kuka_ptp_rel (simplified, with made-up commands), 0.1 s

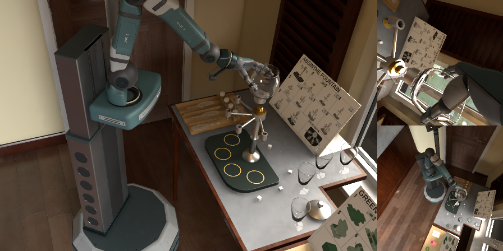R joints -24 4 135 -27 -77, 549 192 427, 86 -25 -44, 25 97 -7, 96, tips 16 -12 123, 22 110 121, 5 110 124. Torso joints 706. Base. Camera 727 -1175 1415, -24 70 -67, 94 35 4

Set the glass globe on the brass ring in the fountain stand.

PTP_REL {A1 -0.12, A2 -0.40, A3 0.34, A4 -0.04, A5 0.00}
GRIP(92.1)
SET_base({forward 0.5, left 0.0, turn_left -0.01})
